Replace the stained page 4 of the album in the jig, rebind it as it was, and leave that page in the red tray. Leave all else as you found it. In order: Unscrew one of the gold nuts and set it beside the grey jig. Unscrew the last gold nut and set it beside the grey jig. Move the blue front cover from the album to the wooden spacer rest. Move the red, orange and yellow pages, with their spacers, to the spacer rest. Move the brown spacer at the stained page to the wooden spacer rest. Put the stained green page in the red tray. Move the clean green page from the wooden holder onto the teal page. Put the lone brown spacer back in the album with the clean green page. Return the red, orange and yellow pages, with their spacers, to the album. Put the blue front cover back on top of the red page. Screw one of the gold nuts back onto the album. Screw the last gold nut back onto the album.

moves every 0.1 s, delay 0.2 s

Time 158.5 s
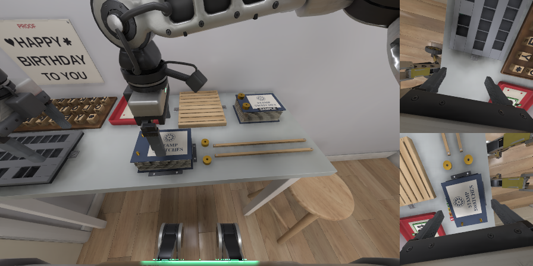C549 R480559303499600500505500400110e554492296 L416561298500600499494501600089e368522250 E500549

R552498504 L553500500500500499492
R552498504500499499500 L553500500
R553498504 L553500500500500500492
R553497504 L553500500e535485545
R552497504 L553500500500500499493
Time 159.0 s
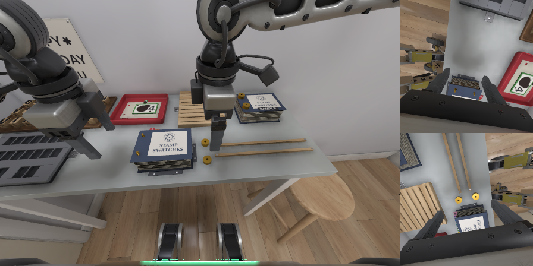C549 R512558305500600500506500400110e582493289 L448561297499600500495500600066e380516276 E500549

R552498503 L553500500
R552498504e539511471 L553500500500500499492
R552497504e536512469 L553499500
R552497504e532515469 L553499499500500500492
R551498504e529516469 L553500500
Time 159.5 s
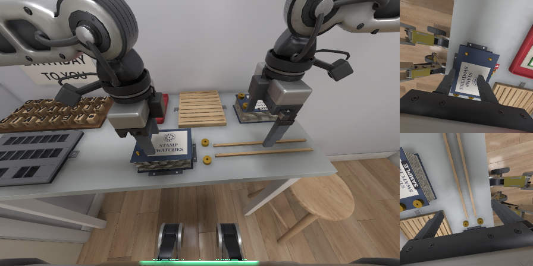C549 R538557306500600500506500400110e605499273 L474561297500600499494501600051e405509296 E500549

R547498503 L551502500501500499497
R536498502 L540511500501500499500
R524499502 L527521500
R512500502 L513524500
R504500501 L504521500
